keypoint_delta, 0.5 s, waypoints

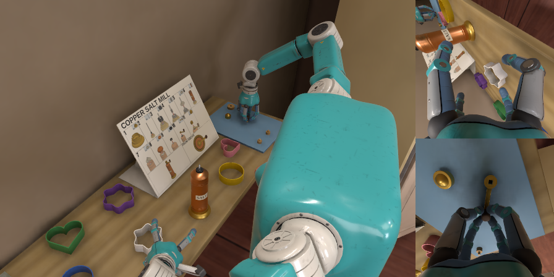R 177 842 1227, 0 100 0, 92 0 -40, 14, tips 0 -11 124, 14 0 124, 0 16 124, -13 0 123. L -90 787 551, 2 58 82, 52 69 -50, 105, tips 0 46 122, 73 0 123, 0 -73 123, -51 0 123. Base. Camera 1697, 1 62 79, 100 -1 0

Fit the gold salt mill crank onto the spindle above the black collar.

R500500500513501495488501505t500518489i475500484m500475484r524500485 L500500500502503498498497503t500500500r500500500 B500500500
